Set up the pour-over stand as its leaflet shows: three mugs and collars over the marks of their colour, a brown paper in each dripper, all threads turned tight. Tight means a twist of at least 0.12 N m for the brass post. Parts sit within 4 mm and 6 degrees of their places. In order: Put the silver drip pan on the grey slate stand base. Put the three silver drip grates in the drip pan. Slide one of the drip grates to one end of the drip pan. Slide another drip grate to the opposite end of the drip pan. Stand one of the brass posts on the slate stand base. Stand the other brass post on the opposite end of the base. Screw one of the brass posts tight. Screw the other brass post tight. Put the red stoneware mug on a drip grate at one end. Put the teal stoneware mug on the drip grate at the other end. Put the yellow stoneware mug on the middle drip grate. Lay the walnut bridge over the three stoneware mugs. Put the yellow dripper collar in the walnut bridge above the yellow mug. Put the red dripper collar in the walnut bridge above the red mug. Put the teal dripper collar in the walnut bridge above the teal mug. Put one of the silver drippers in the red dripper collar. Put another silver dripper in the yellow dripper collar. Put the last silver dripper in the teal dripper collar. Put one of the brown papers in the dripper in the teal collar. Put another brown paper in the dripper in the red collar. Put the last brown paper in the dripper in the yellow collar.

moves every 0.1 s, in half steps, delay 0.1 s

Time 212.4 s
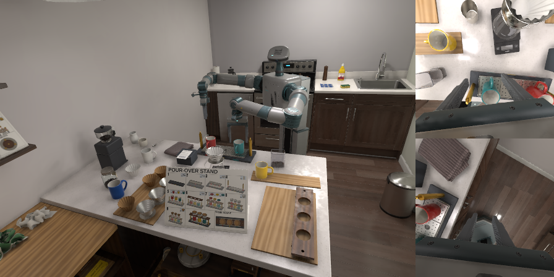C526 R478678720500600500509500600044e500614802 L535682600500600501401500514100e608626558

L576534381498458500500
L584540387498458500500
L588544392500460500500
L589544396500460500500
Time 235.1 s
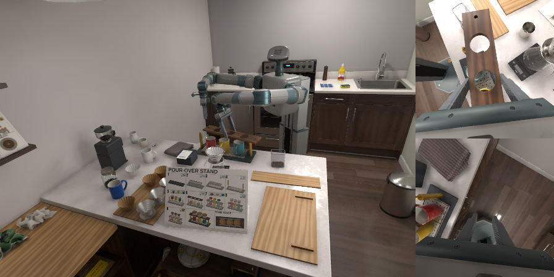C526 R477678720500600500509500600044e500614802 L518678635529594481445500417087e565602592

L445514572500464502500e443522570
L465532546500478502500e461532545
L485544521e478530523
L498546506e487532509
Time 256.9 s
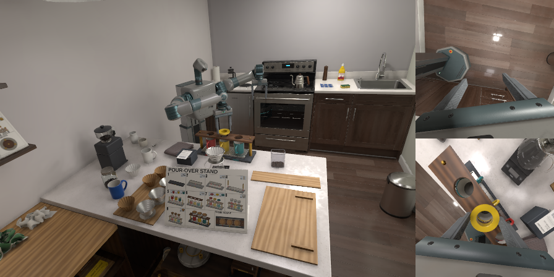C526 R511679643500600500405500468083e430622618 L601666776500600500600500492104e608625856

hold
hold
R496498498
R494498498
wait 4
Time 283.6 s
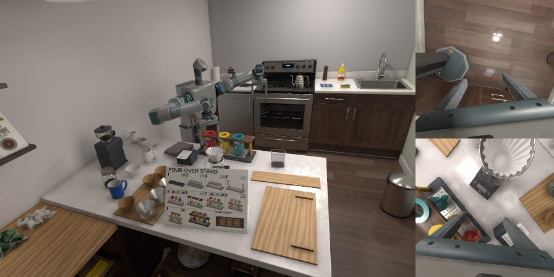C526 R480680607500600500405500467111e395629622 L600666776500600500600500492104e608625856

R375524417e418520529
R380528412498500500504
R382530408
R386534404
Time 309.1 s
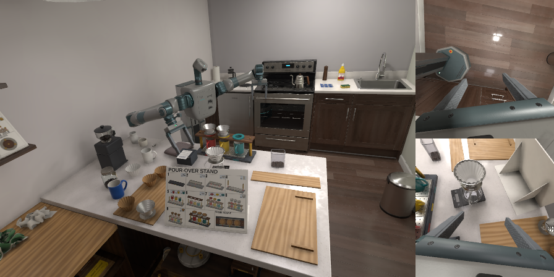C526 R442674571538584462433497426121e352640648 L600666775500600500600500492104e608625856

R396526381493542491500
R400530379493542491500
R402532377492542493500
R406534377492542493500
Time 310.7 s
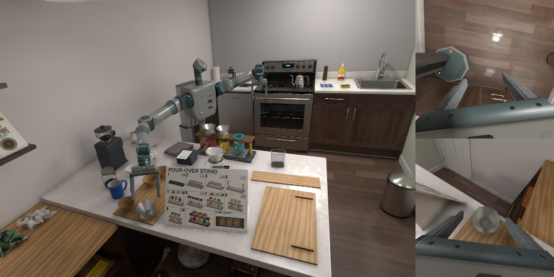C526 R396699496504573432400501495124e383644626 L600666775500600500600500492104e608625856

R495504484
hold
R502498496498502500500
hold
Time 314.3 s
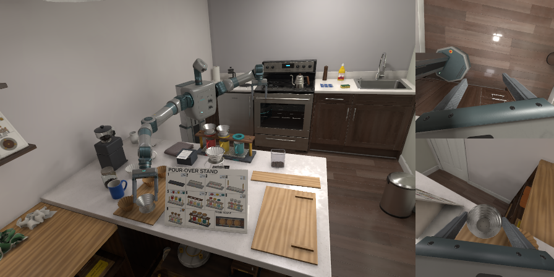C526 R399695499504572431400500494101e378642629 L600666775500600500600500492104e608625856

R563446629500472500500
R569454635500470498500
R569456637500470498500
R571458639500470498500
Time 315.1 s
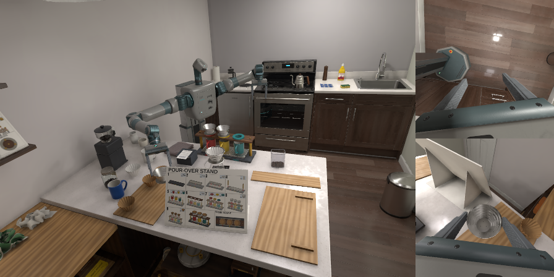C526 R418681537524571434406500466101e350641650 L600666775500600500600500492104e608625856

R579458634502468500500
R583458632502468500500
R588458628502468500500
R594456627502468500500
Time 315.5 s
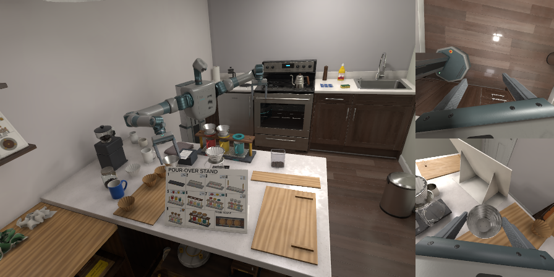C526 R431675557534572439413499451101e346642655 L600666775500600500600500492104e608625856

R598456621502468498500
R602456617502468498500
R607456613500468498500
R611456610500468500500
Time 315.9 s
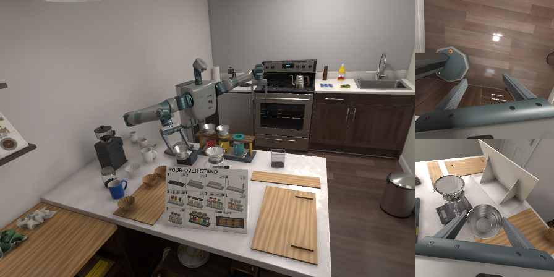C526 R446668576544572446422500437101e346641654 L600666775500600500600500492104e608625856

R615456604500466500500
R619456600502466500500
R622454594500466500500
R624456589500468500500
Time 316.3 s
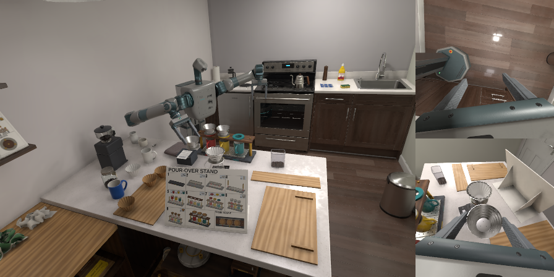C526 R467660593553572455436500423101e353639647 L600666775500600500600500492104e608625856

R627456583500470500500
R631456579500470498500e595472430
R633456575500470498500e601462433
R633456571500470498500
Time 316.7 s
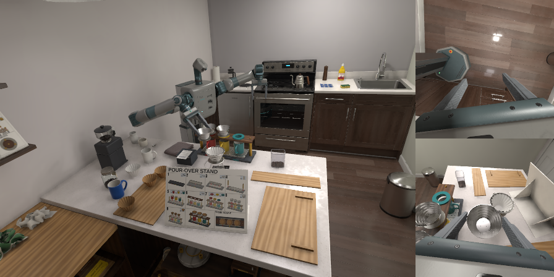C526 R487654605560572465449500414101e367635636 L600666775500600500600500492104e608625856

R634456569500470500500
R634456569500470500500
R634456567500470500500
R634456567500470498500
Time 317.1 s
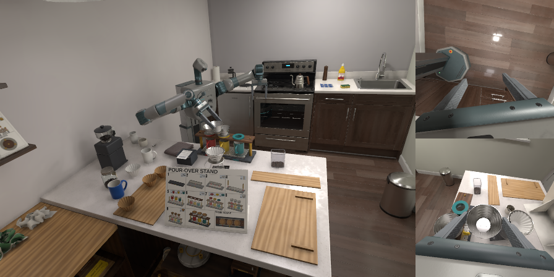C526 R508647616564572475464500407101e386628626 L600666775500600500600500492104e608625856

R634464567500470498500e629466463
R632478567500470498500e626468470
R620512560500474498500
R599552551500478498500
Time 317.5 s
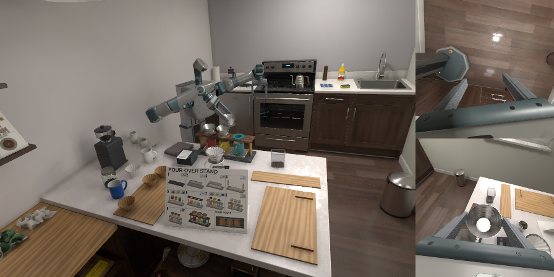C526 R530644626567572486480500402101e405623621 L600666776500600500600500492104e608625856

R564588534
R531604518500492498500
R508592507
R498570502
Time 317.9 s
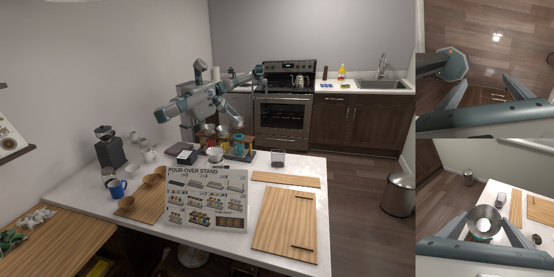C526 R538656630569572490485500401101e411629619 L601666776500600500600500492104e608625856

R496542502
R498524502
hold
hold
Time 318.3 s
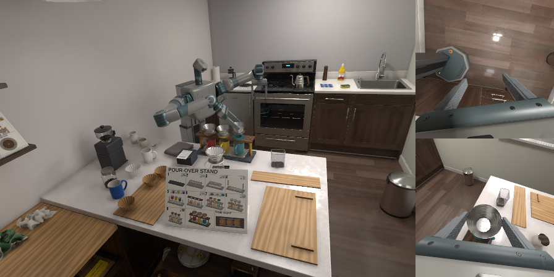C526 R538664630569572490486500401101e410632618 L600666776500600500600500492104e608625856

hold
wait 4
R496498500
R494498500
hold
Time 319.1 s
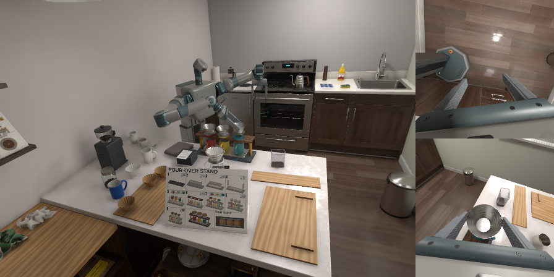C526 R538664630569572490486500401101e410632619 L601666776500600500600500492104e608625856

hold
hold
hold
R496516502e496504500
R494530504e494510500
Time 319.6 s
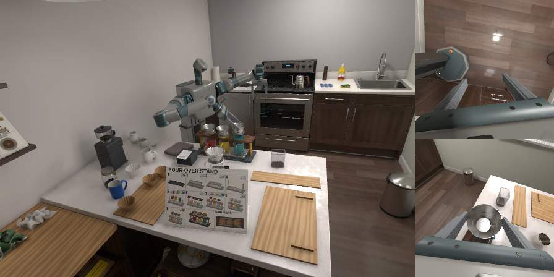C526 R538665630569572490486500401101e410633619 L600666776500600500600500492104e608625856

R494542506e492516499
R494538504
R496530502
R498520502
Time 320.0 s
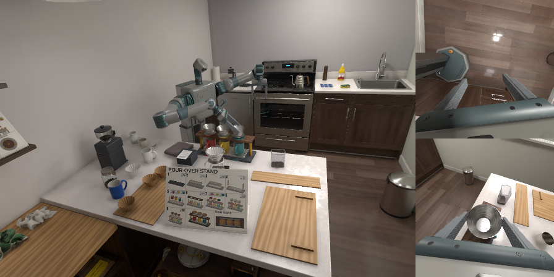C526 R537671630569572490486500401101e408635619 L600666776500600500600500492104e608625856

R498510502
hold
hold
R498502500498500500517
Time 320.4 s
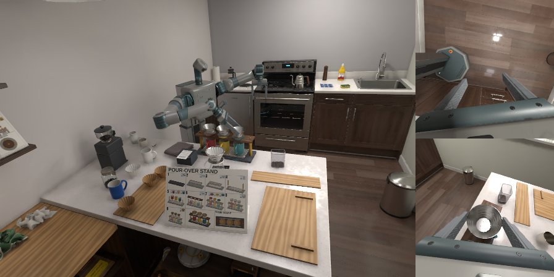C526 R537672630569572490486500401101e408636619 L600666776500600500600500492104e608625856

hold
hold
R498498502
R498492502
R498464502
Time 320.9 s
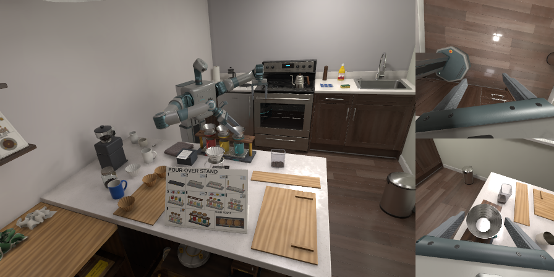C526 R537673630569572490486500401118e408636619 L600666776500600500600500492104e608625856

R492434497
R467422478500506500500
R437430456500514500500
R406456432500522500500e416490520
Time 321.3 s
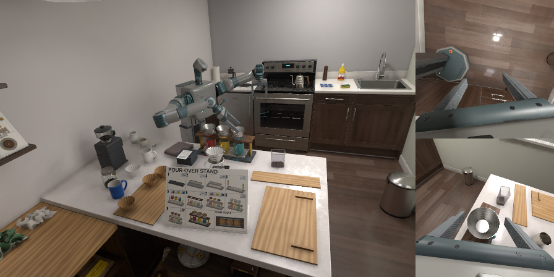C526 R535664629569572489484500401118e406632619 L601666776500600500600500492104e608625856

R387482418500526500500e400502527
R378502410500528500500e389506535
R374510407500530500497e391514539
R374514407500530500500
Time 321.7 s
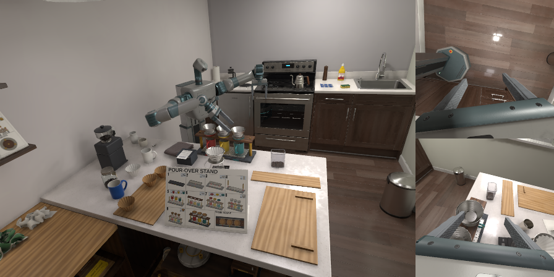C526 R516661614566571478469500405115e389633624 L600666776500600500600500492104e608625856

R374514409500530500500
R374514409500530500500
R374514409500530502500
R374514409500530502500
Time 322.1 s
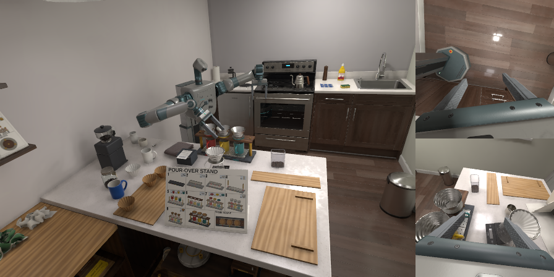C526 R499663601563571469456500410115e373636632 L600666776500600500600500492104e608625856

R374516409500530502500
R374516409500530500500
R374518409500530500500
R374520409500530500500
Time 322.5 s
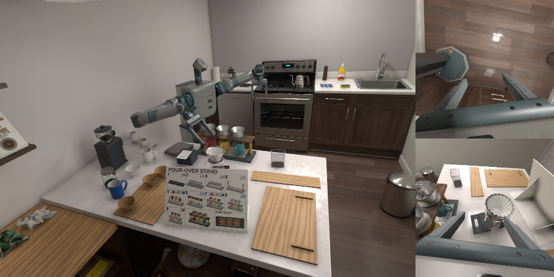C526 R479666587557572460442500418115e361638640 L600666775500600500600500492104e608625856

R374522409500530500500
R374524411500530500500
R374526411500530500497
R374528411498530502497e464508532
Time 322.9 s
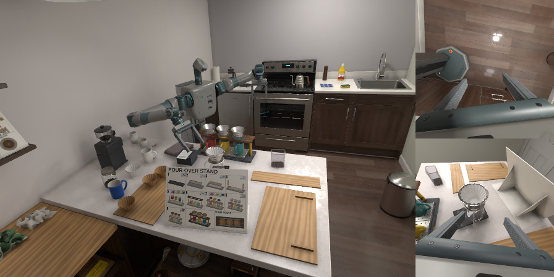C526 R457671570549572451428501430112e353639647 L600666775500600500600500492104e608625856

R374528411498530502500e470508528
R374530413498530502500e474508522
R374532413500530500500e481506519
R374534413500530500500e485504515
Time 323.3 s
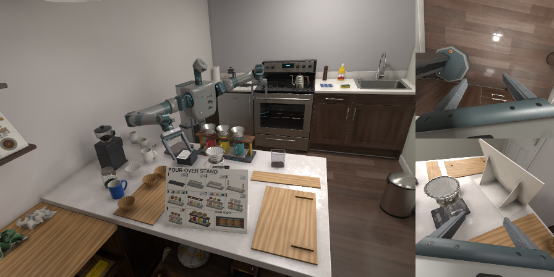C526 R438676556540572443418500442112e349641651 L600666775500600500600500492104e608625856

R375536415500530500500e489504509
R375538415498530502500e494502504
R375538415498530502500e498502500
R375540415498530502500e504502494
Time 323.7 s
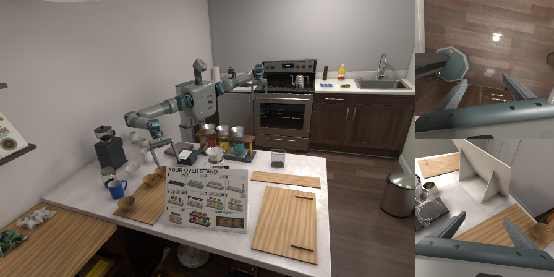C526 R418682542531572438410500456112e347641653 L600666775500600500600500492104e608625856

R377540416500530500500e511502489
R377542418500530500500
R377542418498530500500
R377542418498530502500
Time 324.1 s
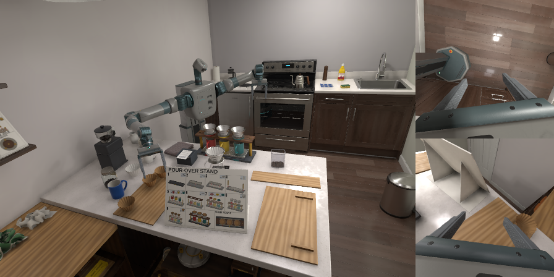C526 R399689529521572434404501471112e349641651 L600666775500600500600500492104e608625856

R377542418498530502500
R377542418498530502500
R381542420500528502497
R391536426500526500500
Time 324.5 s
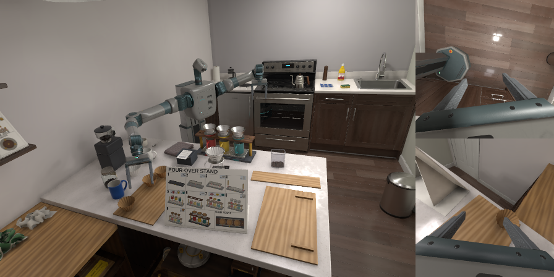C526 R379696516510572432401500486109e355642645 L600666775500600500600500492104e608625856

R408530438498522500500
R433520455498518502500
R456512471498512502500
R475504484
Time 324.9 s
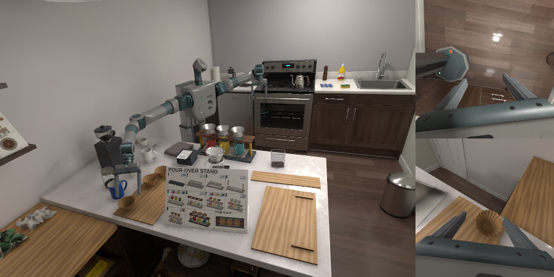C526 R367700507504572431400501495109e363644639 L600666775500600500600500492104e608625856

R486500493
R492498495
R496500498500502500500
hold
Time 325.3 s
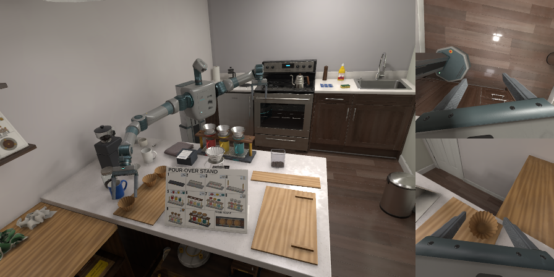C526 R365701506502572431400500497109e365644637 L600666775500600500600500492104e608625856

R500498502500502500500
hold
hold
hold
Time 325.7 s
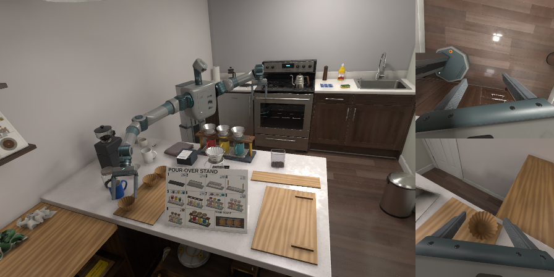C526 R365702505501572431400500498109e365644637 L600666775500600500600500492104e608625856

hold
R500496502
hold
R500504504
R500518504
R500530506
R500530504
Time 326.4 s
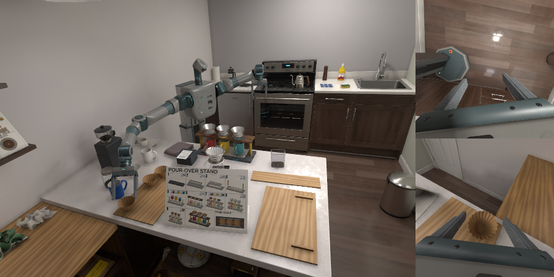C526 R364703505501572431400500498109e365645637 L600666775500600500600500492104e608625856

R500524504e504500496
R500514504
R500508504
hold
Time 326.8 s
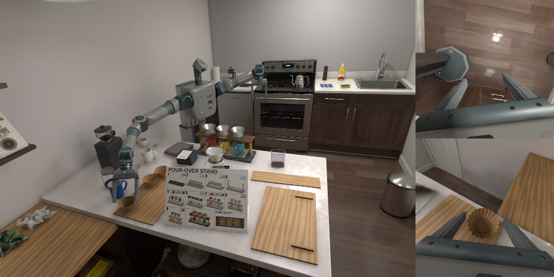C526 R365708506501572431400500498109e365645637 L600666775500600500600500492104e608625856

hold
hold
hold
R502496504498500500497
hold
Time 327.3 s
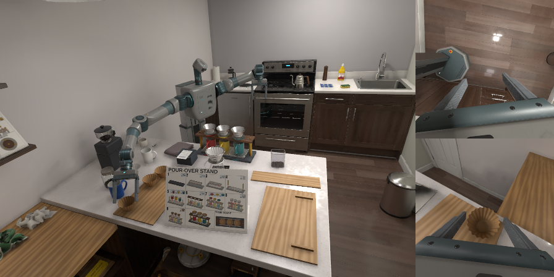C526 R364708506501572431400500498109e366645637 L600666775500600500600500492104e608625856

R500496504500500500497
R500496502500500500500
R500496502500500500497
hold
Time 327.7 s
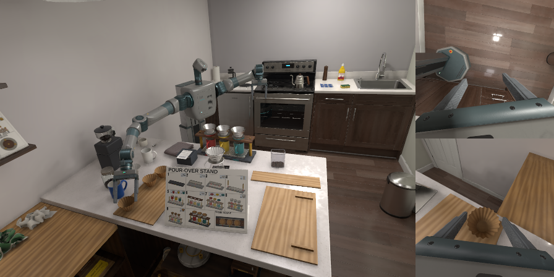C526 R365708506501572431400500498100e366645637 L600666775500600500600500492104e608625856

R500496504500500500497
hold
R500496504500500500497
hold
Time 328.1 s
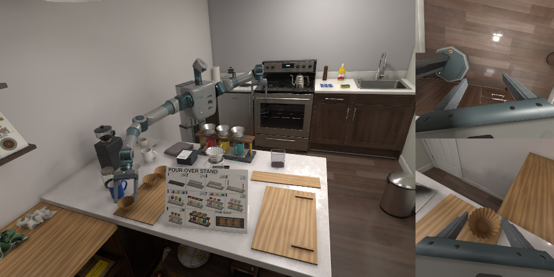C526 R365708506501572431400500498095e365645637 L600666775500600500600500492104e608625856

hold
hold
R500480502
R500450502
R506414506
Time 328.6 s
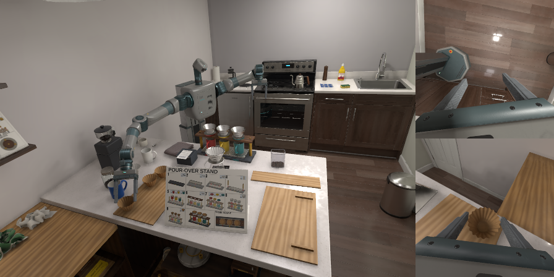C526 R365706506501572431400500498095e365644637 L600666775500600500600500492104e608625856

R515384513500496500500
R538380531500492500500
R567394549500484500500
R592418566498478500500
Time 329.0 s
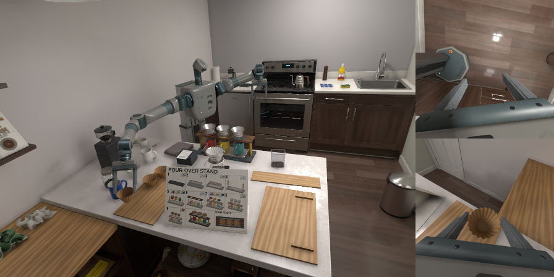C526 R369689509504572431400500495095e360641641 L600666775500600500600500492104e608625856

R609438578498474500500
R619450584498472500500
R624456589500472500500
R624460591502470500500
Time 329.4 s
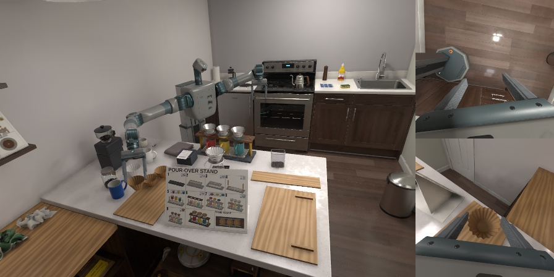C526 R389679522514571431402499479095e352641648 L600666775500600500600500492104e608625856

R624460591502470498500
R626460589502470498500
R624462591502470498500
R626462591500470498500
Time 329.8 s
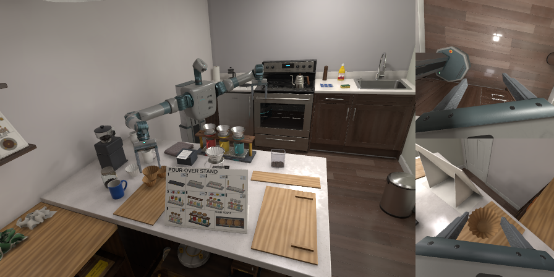C526 R406674534523572434406500466095e349641651 L600666775500600500600500492104e608625856

R626462591500470500500e500504498
R626462591502470500500 Le498492502
R626460591502470500500
R624462591502468498500
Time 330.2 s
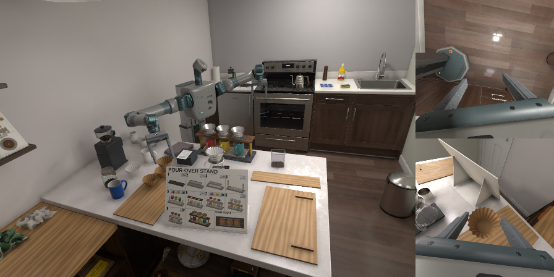C526 R428667549534572439413499451095e349640651 L600666775500600500600500492104e608624856

R624462591502468498500
R624462591502470498500
R624462591500470500500
R624464591500470500500
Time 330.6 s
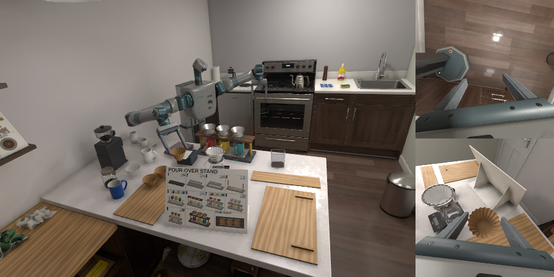C526 R447661563543572446422499437095e352639648 L600666775500600500600500492104e608624856

R622464592500470500500
R622464592502470498500
R620466592502470498500e549484459 Le500502498
R622468592502470498500
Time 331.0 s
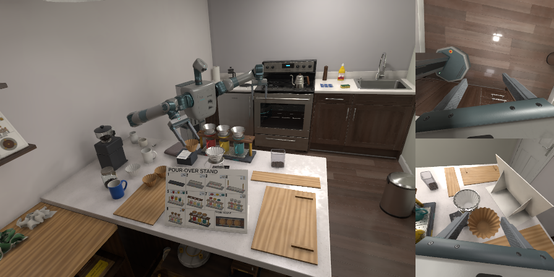C526 R464657575551572453432500427095e358638642 L600666775500600500600500492104e608624856

R622468592500470500500
R624470595500470500500
R622472592500470500500
R622474592500470500500e573472455
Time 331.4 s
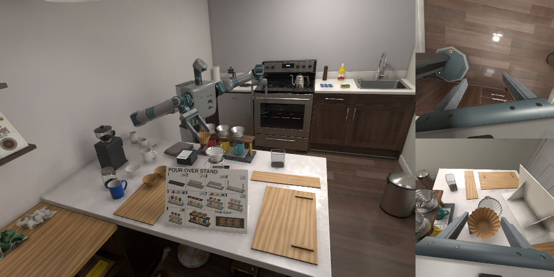C526 R484652589557572461444500417095e368635635 L600666775500600500600500492104e608624856

R622478594500470500500
R622482594500470500500
R620484594500470500500
R620488594500470498500
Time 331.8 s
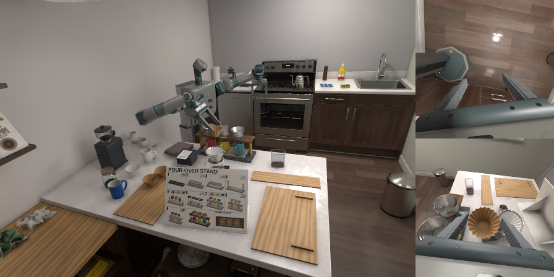C526 R506649605563572472460499408095e381630628 L600666776500600500600500492104e608624856

R620492594500470498500
R620496594500470498500e607480465
R622496594500470500500e610478467
R616506592500472500500e606480473
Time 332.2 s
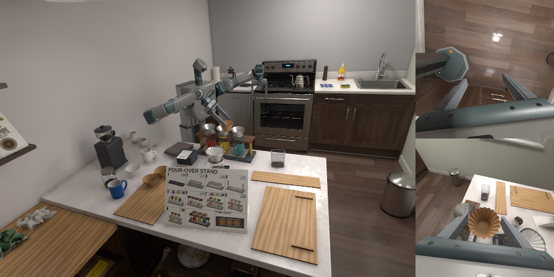C526 R523649618567572481473500404095e397627622 L600666775500600500600500492104e608624856

R604522585500474500500
R580536566500480498500
R547544539
R521542519
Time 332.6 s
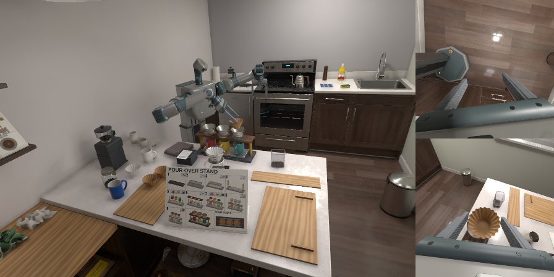C526 R537653629568572489485500401095e410626619 L601666776500600500600500492104e608624856

R504532506
R498518502
hold
hold
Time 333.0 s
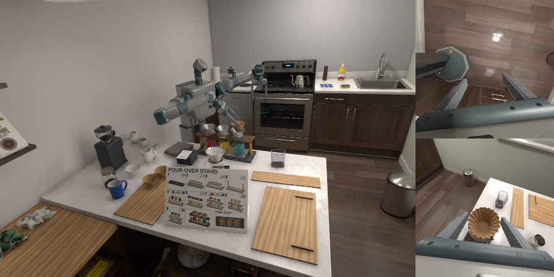C526 R538658630569572490486500401095e411628619 L600666776500600500600500492104e608624856

R498500502
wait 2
R494512504
R494524506
R494536506
